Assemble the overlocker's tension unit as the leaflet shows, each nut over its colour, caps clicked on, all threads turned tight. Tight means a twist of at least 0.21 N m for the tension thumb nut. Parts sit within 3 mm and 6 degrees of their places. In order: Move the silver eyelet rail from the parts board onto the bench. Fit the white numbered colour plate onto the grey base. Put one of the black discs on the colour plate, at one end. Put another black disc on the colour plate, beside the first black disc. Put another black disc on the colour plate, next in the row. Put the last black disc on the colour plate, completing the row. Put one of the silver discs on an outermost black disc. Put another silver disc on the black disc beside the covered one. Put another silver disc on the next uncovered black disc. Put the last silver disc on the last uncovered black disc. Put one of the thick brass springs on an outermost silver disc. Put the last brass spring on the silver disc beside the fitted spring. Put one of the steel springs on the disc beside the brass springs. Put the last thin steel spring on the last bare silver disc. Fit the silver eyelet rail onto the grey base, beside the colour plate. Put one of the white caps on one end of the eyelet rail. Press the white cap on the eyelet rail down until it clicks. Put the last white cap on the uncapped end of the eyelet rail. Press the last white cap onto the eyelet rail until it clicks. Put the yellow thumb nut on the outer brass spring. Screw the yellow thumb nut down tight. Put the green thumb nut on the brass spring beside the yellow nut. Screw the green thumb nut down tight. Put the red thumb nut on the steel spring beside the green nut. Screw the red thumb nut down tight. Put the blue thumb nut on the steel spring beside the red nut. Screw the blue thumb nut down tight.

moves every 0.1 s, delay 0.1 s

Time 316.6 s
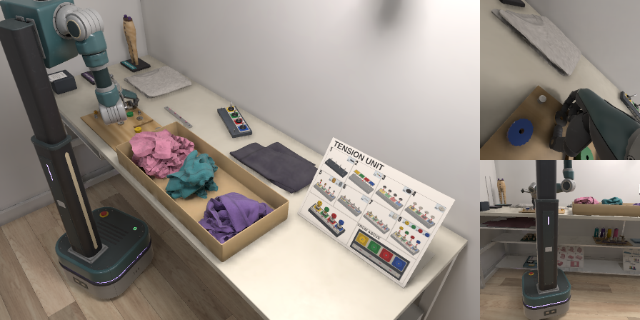C537 R363757696500600500572500569014t517527605i518568606m506544569r490540561l480539555e375704600

Rt500506499i501493499m500500497l500500498
R499499500m500500497r500501497
R499491500t500507498m500500497l500501498
R501481500
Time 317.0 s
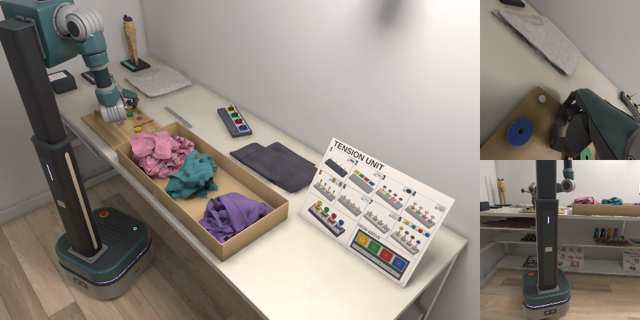C537 R363756696500600500572500569014t517527606i518568607m506544565r490541558l479539553e374704600

R509472499i501493498m500501498r499501498
R520469498
R534473497r500501499l500501499e525496495
R545479496
